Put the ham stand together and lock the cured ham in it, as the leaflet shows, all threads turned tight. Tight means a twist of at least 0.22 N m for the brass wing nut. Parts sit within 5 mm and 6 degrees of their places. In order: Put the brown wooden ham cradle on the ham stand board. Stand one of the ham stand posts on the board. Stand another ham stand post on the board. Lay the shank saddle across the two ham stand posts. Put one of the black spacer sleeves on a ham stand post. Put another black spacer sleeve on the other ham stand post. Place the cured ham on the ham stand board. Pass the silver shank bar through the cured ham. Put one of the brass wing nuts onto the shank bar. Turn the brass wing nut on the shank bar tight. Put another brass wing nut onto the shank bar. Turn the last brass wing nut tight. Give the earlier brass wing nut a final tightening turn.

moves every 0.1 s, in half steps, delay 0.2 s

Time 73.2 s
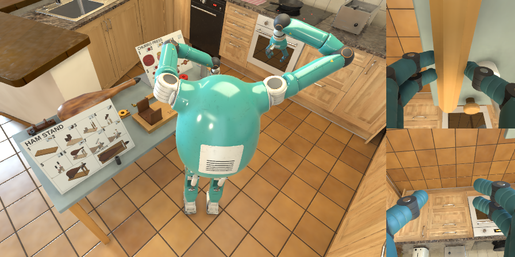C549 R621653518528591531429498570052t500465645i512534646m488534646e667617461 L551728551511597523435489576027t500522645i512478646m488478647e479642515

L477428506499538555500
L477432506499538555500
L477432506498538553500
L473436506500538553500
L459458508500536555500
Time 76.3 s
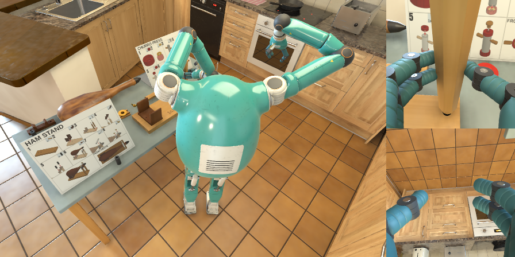C549 R621653518528591531429498570052t500465645i512534646m488534646e667617461 L499707557432533565569500572027t500522645i512478646m488478647e498626510

L500510500
L500510500
L500510500
L500512498
L500512500m500519492
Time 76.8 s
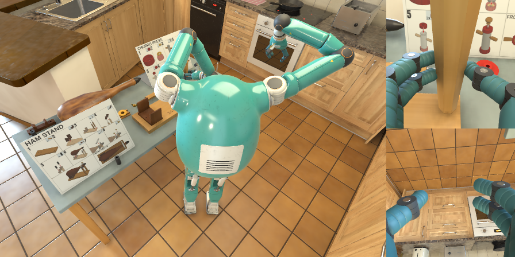C549 R621653518528591531429498570052t500465645i512534646m488534646e667617461 L499710557433534566570500571027t500522645i512478646m488478647e498627511

L500510500
L500510500
L500510500
L500512498
L500510498
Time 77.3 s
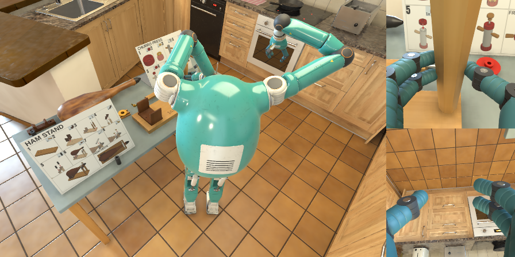C549 R621653518528591531429498570052t500465645i512534646m488534646e667617461 L499713557433534566570500571027t500522645i512478646m488478646e499630511

L500510500
L500510500
L500512500
L502512500
L500500500
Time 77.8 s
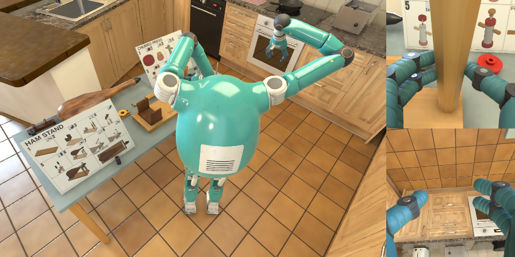C549 R621653518528591531429498570052t500465645i512534646m488534646e667617461 L499716557432533566570500572027t500522645i512478646m488478646e500633511

hold
hold
hold
hold
hold
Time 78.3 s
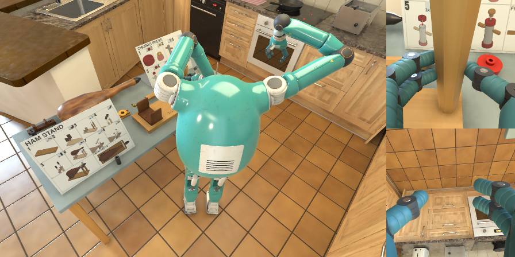C549 R621653518528591531429498570052t500465645i512534646m488534646e667617461 L499716557433533566570500571027t500522645i512478646m488478646e499633512

L500500500t500481493i500515496m500516495
Lt500492497i500506498m500507498
Lt500501500i500499500m500499500
Lt500502500i500498500m500498500
Lt500503500i500497500m500497500
Lt500504500i500497500m500497500
L500500500t500510500i500491500m500491500
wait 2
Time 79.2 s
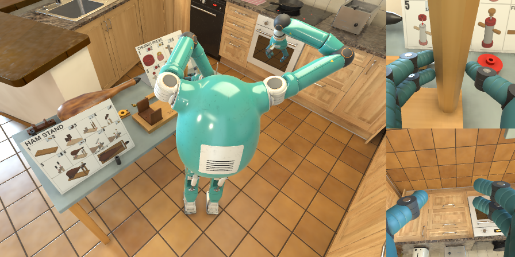C549 R621653518528591531429498570052t500465645i512534646m488534646e667617461 L499716557433534566570500571036t500527645i512474647m488474646e499633512

hold
Lt500501501
hold
hold
L521488478
L540472455498502500500
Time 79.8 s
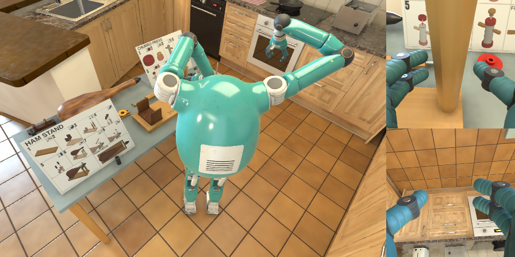C549 R621653518528591531429498570052t500465645i512534646m488534646e667617461 L499716557433534566570500571051t500535646i512467647m488467646e499633512

L539446439490508500500
L530422431480514499500
L513404429471518498500
L501398431467520499500
L495398432464524500500
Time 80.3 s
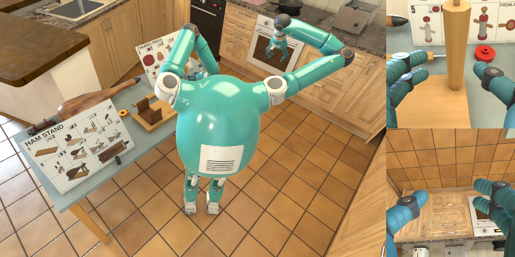C549 R622653518528591531429498570052t500465645i512534646m488534646e667617461 L508702542438541567576507565051t500535646i512466647m488466646e501621508

L493400428460528500500
L490414425453530499500
L486430423447534498500e382436442
L478460435445536499500e383466452
L471484454445536499500
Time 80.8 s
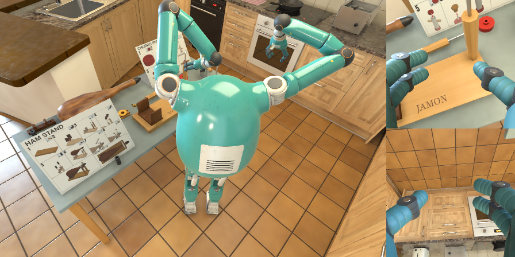C549 R622653518528591531429498570052t500465645i512534646m488534646e667617461 L506677522456566560589526537051t500535646i512466647m488466646e478592495

L456494491445538497500
L442498527445538497500
L431500561447534498500
L422500585451534500500
L420500596455534499500e456546505
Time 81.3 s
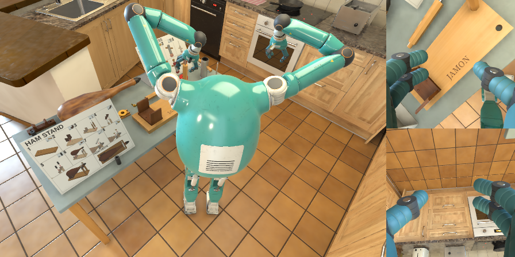C549 R621653518528591531429498570052t500465645i512534646m488534646e667617461 L495674518474591532594531489051t500535646i512466647m488466646e444593485

L420500600455532499500e485538519
L422502597457532499500e508540537
L427504592459532498500e526538547
L431526588462530500500
L436546583466528501500
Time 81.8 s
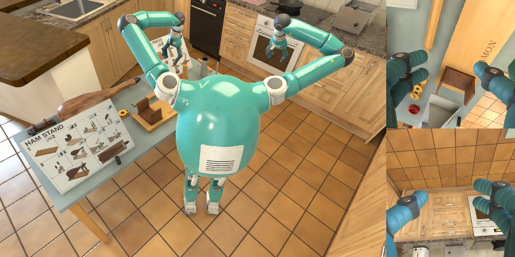C549 R621653518528591531429498570052t500465645i512534646m488534646e667617461 L473674543480598497586516451051t500535646i512466647m488466646e434606488

L449574565474522500500
L466600542484514501500
L481616523492508503500
L493622509
L500622502500502502500e509556517
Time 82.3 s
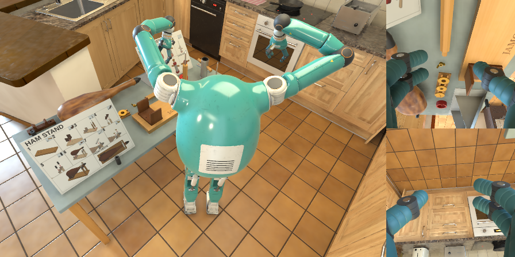C549 R621653518528591531429498570052t500465645i512534646m488534646e667617461 L459693559478594475575500434051t500535646i512466647m488466646e444623504

L500620500e510558515
L502606500e510556511
L502584500e509546507
L500548500
L500518498
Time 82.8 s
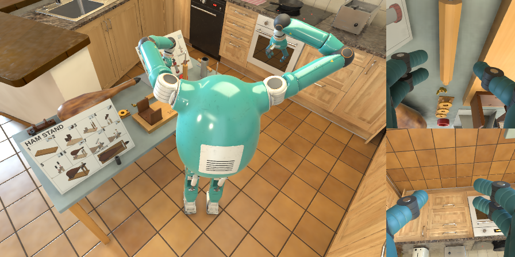C549 R621653518528591531429498570052t500465645i512534646m488534646e667617461 L459724560477594474574500433051t500535646i512466647m488466646e447641509

hold
L500500500
hold
L493512493
L483524484
L474540476500502500500
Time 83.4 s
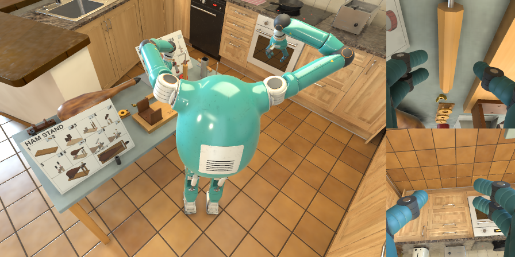C549 R621653518528591531429498570052t500465645i512534646m488534646e667617461 L459728559477594475574500433051t500535646i512466647m488466646e448644509

L470550474
L474550478502502500500
L483542482
L490530489
L495522493
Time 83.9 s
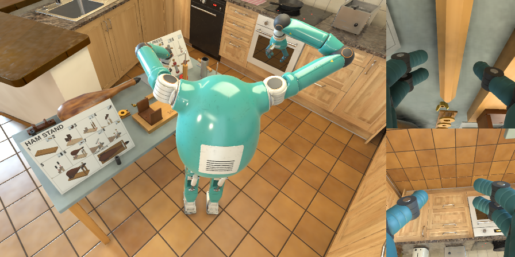C549 R621653518528591531429498570052t500465645i512534646m488534646e667617461 L453739554477594475573500432051t500535646i512466647m488466646e442648507

L498512498
hold
hold
L500502498t500497500i500502500m500502500
L499506496498500500500t500494500i500505500m500505500
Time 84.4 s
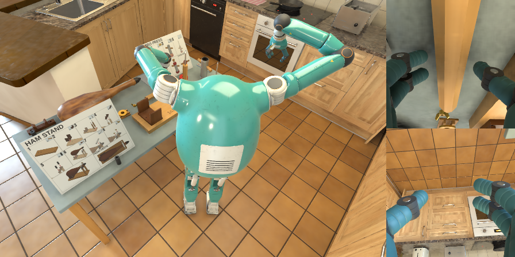C549 R621653518528591531429498570052t500465645i512534646m488534646e667617461 L451744552477594476573500431051t500535646i512466647m488466646e441650507

L499506496
Lt500494500i500505500m500505500
Lt500494500i500505500m500505500
Lt500494500i500505500m500505500
Lt500494500i500505500m500505500
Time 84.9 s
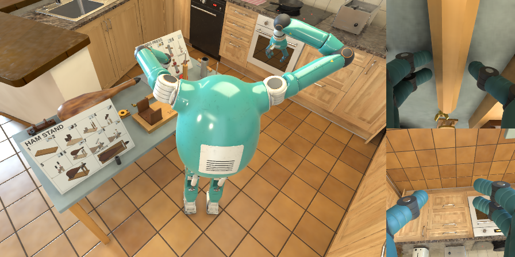C549 R621653518528591531429498570052t500465645i512534646m488534646e667617461 L451745552477594475573500431038t500527646i512472647m488472646e441651507

Lt500494500i500505500m500505500
Lt500497500i500501500m500501500
Lt500491496i500506498m500506498
Lt500482493i500513496m500513496
Lt500476489i500519494m500519494
L500498500
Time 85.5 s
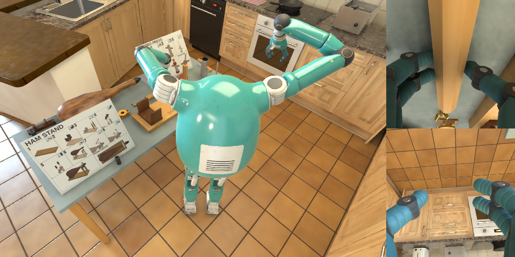C549 R621653518528591531429498570052t500465645i512534646m488534646e667617461 L451745552477594475573500432030t500522646i512475647m488476647e441651507

L500490500i500519494m500519494
L500478500
L500458500500498500500
L504438497502498500500
L515412492506496499500
